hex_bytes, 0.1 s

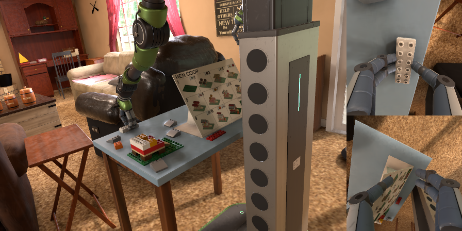R 357 121 1366, 0 100 0, 94 0 -33, 42, tips 0 -30 145, 12 30 146, -12 29 147. L -283 438 1188, 1 100 0, -67 0 74, 25, tips 0 21 144, 12 -21 146, -12 -21 146. Base. Camera 462, -4 33 94, 99 13 0

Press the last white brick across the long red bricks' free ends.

800800800800800800A988008008008008008008008008008008007B3800800800EB4800800800800800800800800800800800800
